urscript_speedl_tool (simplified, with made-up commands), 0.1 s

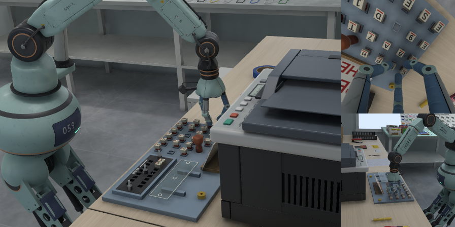R 69 743 1537, 0 100 2, 44 -1 90, 27, tips 0 -21 146, 19 11 146, -18 11 146. Base. Camera 811, -4 42 91, 100 9 0

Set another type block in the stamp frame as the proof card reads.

speedl(in_tool([-0.050, 0.082, 0.023, 0.00, 0.00, 0.00]), a=5)
rq_move(206)
set_thumb([0.000, 0.000, 0.000])
set_index([0.000, 0.000, 0.000])
set_middle([0.000, 0.000, 0.000])
set_base([0.000, 0.000, 0.00])
